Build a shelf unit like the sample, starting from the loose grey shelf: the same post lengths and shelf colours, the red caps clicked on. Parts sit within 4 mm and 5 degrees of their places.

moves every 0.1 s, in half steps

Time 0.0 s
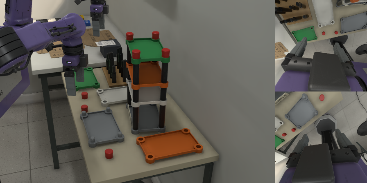C529 R447636501500600500487500401094e424569422 L457621609500600500487500401094e400541553

hold
B501500504
B505500516
B510500533
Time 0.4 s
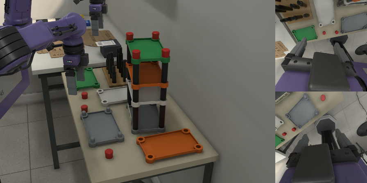C529 R448636503500600500490500401094e426569423 L455621611500600500490500400094e400541554

L502502502 B515501548
R503502505 L501504504 B518501559
L499502504 B520501567
B521501571
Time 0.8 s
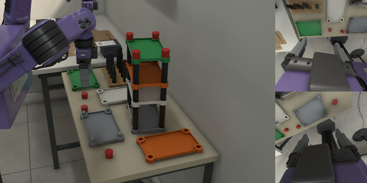C529 R455636520500600500508500400094e445569435 L442622627500600500508500400094e398541560

L496498501 B522502572
B521501568
B518501559
B515501548
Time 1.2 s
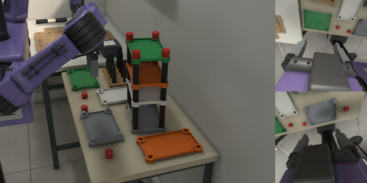C529 R458636538500600500527500404094e465569454 L424622641500600500527500404094e394541566

R498498498 L500498498 B511501535
L501498496 B506500518
hold
L501498496
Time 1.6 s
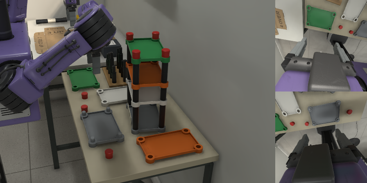C529 R458636543500600500531500405094e471569461 L420622644500600500532500405094e392541569

hold
R500500498
hold
hold
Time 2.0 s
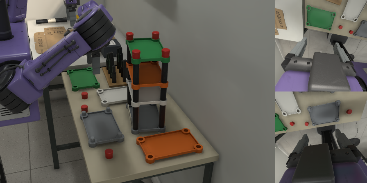C529 R458636542500600500531500405094e471569460 L420621644500600500532500405094e393541569

L500500498
hold
hold
hold
R510504479 L518512503500502500500e522506504
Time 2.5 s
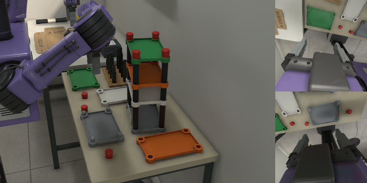C529 R458636542500600500531500405094e471569460 L420622644500600500532500405094e393541568

R520510457 L537526507500504500495e545514509
R536516425 L563544512500508500500e559520523
R549520403 L583556514500510500482e560524536
R555522390 L595566516500510500500
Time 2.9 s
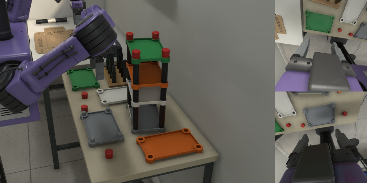C529 R463638532500600500531500405094e473570449 L429628645499600500528500404075e401544572

R554524384 L598572519500510498487
R554524384 L600574521500510498500
R555524382 L600574521500512498485
R557524382 L600576519502512498500
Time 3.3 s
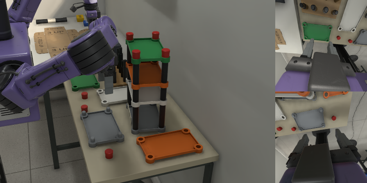C529 R473642512500600501531501405094e472574429 L446640649499600499522499402047e412550581

R557526381 L598576519502512498491e563560542
R557524381 L592576517502510498500
R557524381 L583572516500508498500
R555524380 L563558512500506498500
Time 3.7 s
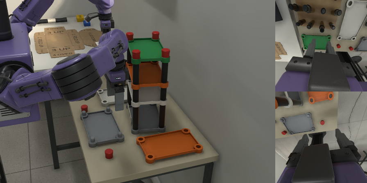C529 R483647491500600501531501405094e465581410 L462654652499600500516500401038e422561589

R555524382 L541544508
R552524386 L522526504
R549522393
R541518414
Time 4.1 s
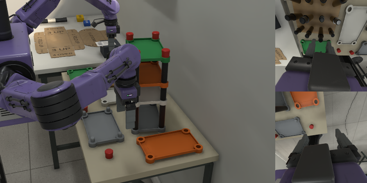C529 R492651472500600501532501405094e456591396 L468660653500600500514500401038e425566592

R530512438
R518506467
hold
R503500496 L500500502500502500500
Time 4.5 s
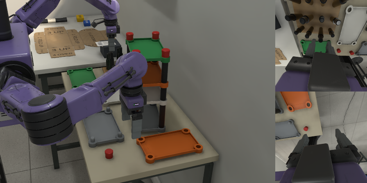C529 R496653464500600501532501405094e453595392 L468659653500600500514500401038e425566592

hold
hold
L500514500
L498532502
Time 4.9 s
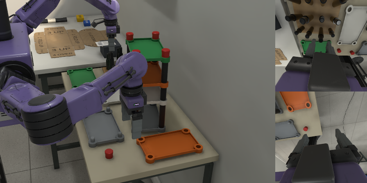C529 R496653464500600500531500405094e453595392 L468660653500600500513500401038e425566592

L498546502
L498548502
L500542500
L500534500
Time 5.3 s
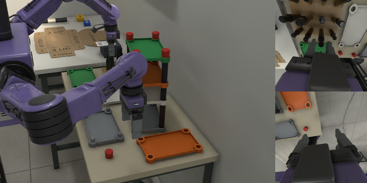C529 R496652464500600500531500405094e453595392 L467668653500600500513500401038e427569594

L500522500
L500510500
hold
L500500500500500500462
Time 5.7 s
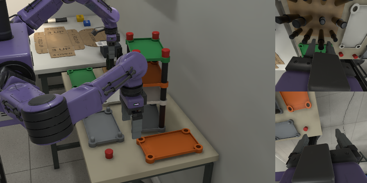C529 R496653464500600500531500405094e453595392 L467671653500600500513500401038e428571595

hold
hold
hold
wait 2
L500476500
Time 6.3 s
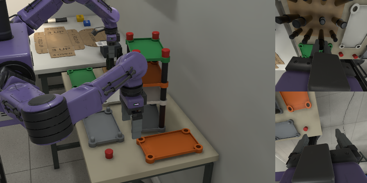C529 R496653464500600500531500405094e453595392 L467670653500600500513500401017e428571595

L500446500e491476482
L501410496
L502386490
L507376475
